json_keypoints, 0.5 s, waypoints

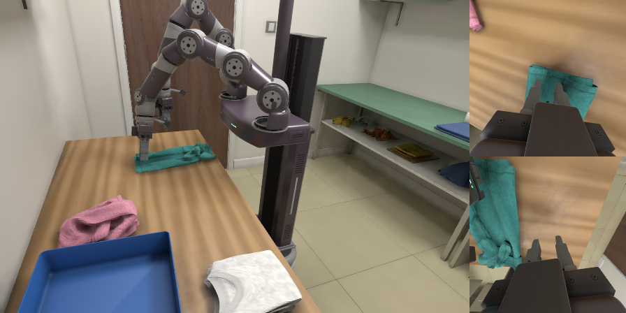R 387 -159 882, 0 0 -100, 28 -96 0, 32. L 494 12 817, 14 31 -94, 2 -95 -31, 29. Base. Camera 537 1023 1326, -34 -82 -45, -93 36 5
{"right": {"points": [387.3, -158.8, 1002.1, 379.8, -134.1, 882.1, 394.0, -184.0, 882.1]}, "left": {"points": [477.0, -25.5, 929.9, 494.7, -11.5, 809.6, 493.5, 34.7, 824.6]}, "base": [0.0, 0.0, 0.000]}

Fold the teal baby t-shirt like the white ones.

{"right": {"points": [397.1, -151.4, 1007.0, 382.0, -128.1, 887.1, 410.7, -175.0, 887.0]}, "left": {"points": [477.1, -10.4, 969.2, 490.1, -15.1, 847.1, 491.4, 36.7, 856.7]}}
